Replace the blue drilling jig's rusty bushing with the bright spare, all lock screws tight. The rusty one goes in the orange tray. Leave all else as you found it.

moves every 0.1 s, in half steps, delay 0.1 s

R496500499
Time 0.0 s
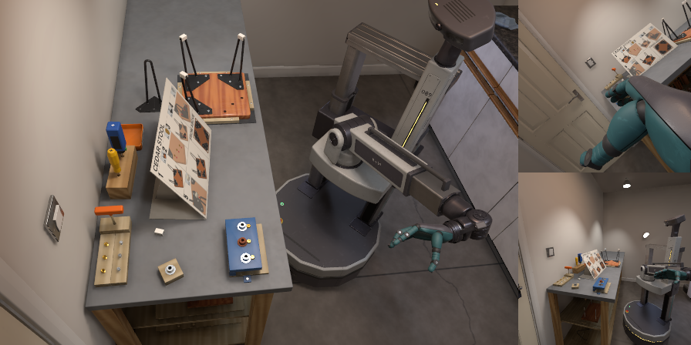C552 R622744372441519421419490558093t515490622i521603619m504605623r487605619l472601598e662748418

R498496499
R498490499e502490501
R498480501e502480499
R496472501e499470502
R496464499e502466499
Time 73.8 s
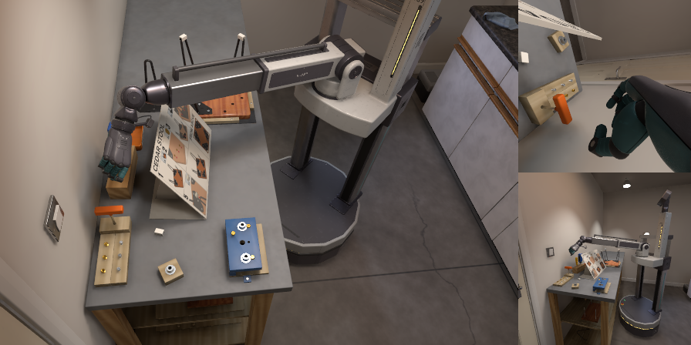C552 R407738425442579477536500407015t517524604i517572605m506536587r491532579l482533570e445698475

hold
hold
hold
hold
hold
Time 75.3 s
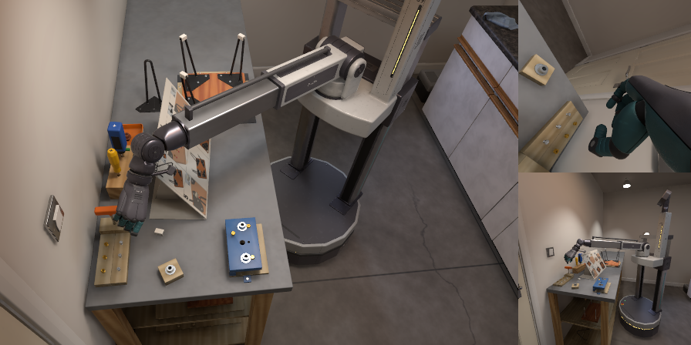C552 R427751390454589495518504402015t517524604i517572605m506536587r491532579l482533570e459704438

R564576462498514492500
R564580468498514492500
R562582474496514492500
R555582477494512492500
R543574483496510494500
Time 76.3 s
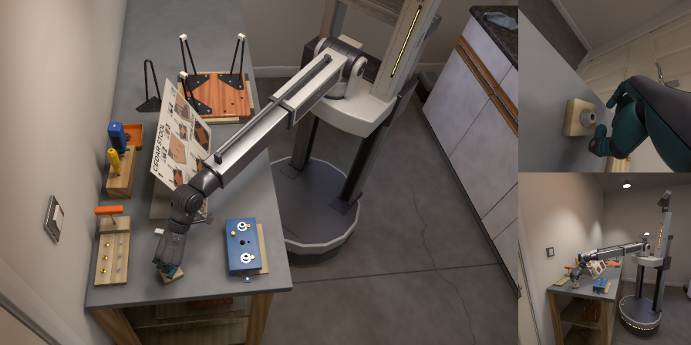C552 R450786379463593500500500400015t517524604i517572605m506536587r491532579l482533570e481734426

hold
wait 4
R498498500
hold
hold
hold
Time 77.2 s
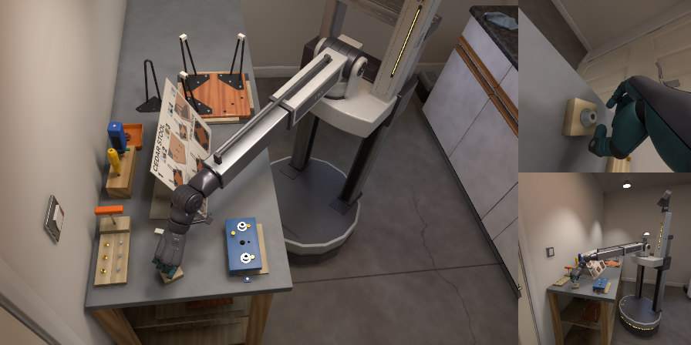C552 R450786379463593500500500400015t517524604i517572605m506536587r491532579l482533570e481735426

R498510500i500499500
R498520500
R498526498
R498526498
R498522500
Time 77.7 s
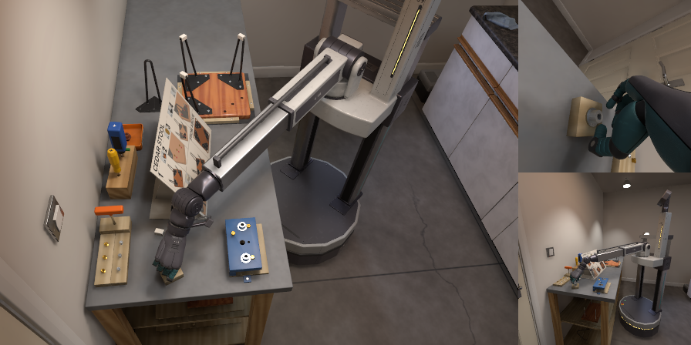C552 R450790378463593500500500400015t517524604i517571605m506536587r491532579l482533570e481738425

R498518500
R498512500
R498508500
hold
hold
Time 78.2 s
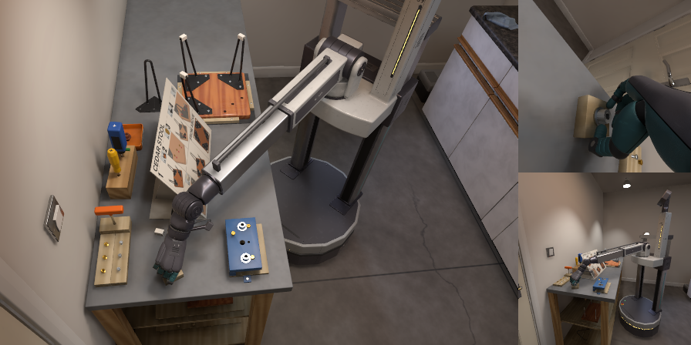C552 R450794378463593500500500400015t517524604i517571605m506536587r491532579l482533570e481742425

R500500502
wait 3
Rt500503500i500497500
Rt500505501i500495500
hold
Ri501495499
Rt501502499i501495499
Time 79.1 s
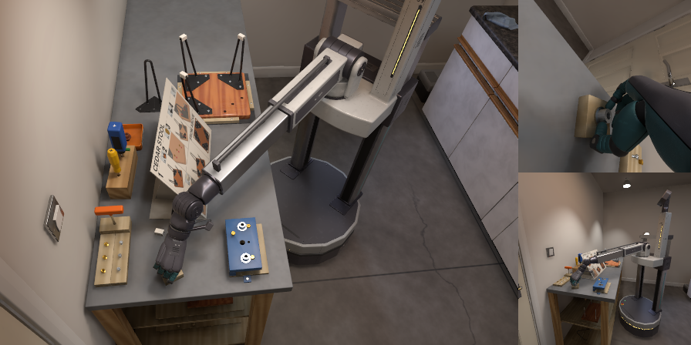C552 R450794378463593500500500400008t517528605i518567605m506536587r491532579l482533570e481742425

Ri501495499
R498500500t500502500i499500500
Rt500500499i500499499m500500499r500499499
Rt500502499i501496498m500499497r501499496l501499498
Rt500504498i501493497m500498496l501499496
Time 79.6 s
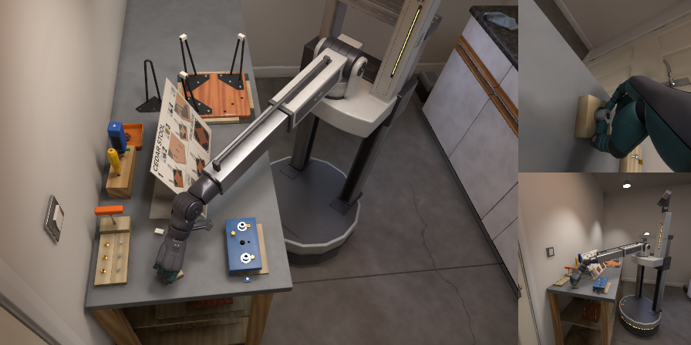C552 R450794378463593500500500400006t518530604i518564605m506536586r491531579l482532570e481742425

Rt500505498m500498496r500499496l502499496
Rt500506498i501492497m500498496r500499496l502499496
Rm500498496r500499496l501499496
Ri502492496m500499496r500499496l501499496
Rm501499496r500499496l501499496
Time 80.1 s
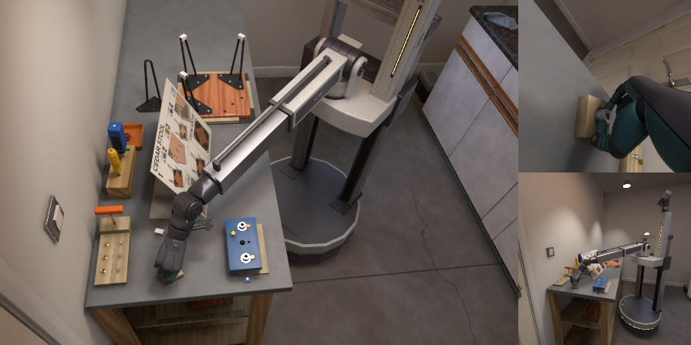C552 R450794378463593500500500400003t518531604i518564605m506533580r492530573l484531563e481742425

R498498500m501499496r500499496
R500492500m500499496r500499496l500500498
R500486500m500499496r500499496
R498482502
R498478502m500500497r500500496l500501499
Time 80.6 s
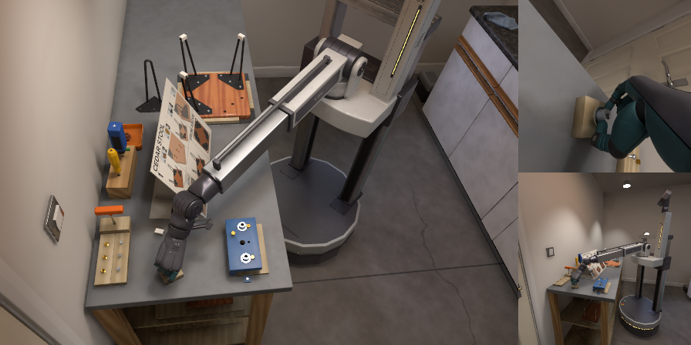C552 R450792378463593500500500400002t518531604i519564605m507532574r492528568l484530559e481740425

R500472502
R510466505500502500500
R527460512500508500500m500501498r500500497l500501500
R551460519500514500500
R572464528500518500500
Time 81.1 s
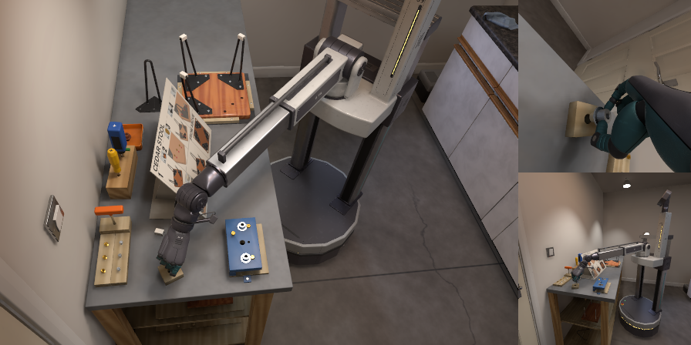C552 R454783380463593502496500400003t518531604i519564605m507532571r492528565l483531557e484733426

R586468535500520500500
R592474538500522498500
R594478540500522498500
R594478540502522500500
R596480538502522500500
